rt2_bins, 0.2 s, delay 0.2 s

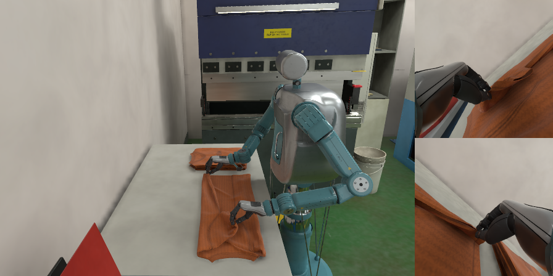R 480 -138 41, 62 -1 -79, 79 -2 62, 0, tips 15 35 124, 21 49 125, 4 47 125. L 360 355 60, 62 -1 -79, -79 2 -62, 0, tips 14 -38 125, 22 -51 126, 3 -50 126. Base. Camera 423 1410 811, 3 -94 -34, -100 -3 -3

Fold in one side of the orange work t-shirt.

0 132 129 128 128 128 128 255 128 128 128 128 128 128 128 128 128 137 128 127 128 128 128 255 128 128 128 128 128 128 128 128 128 128 128 128
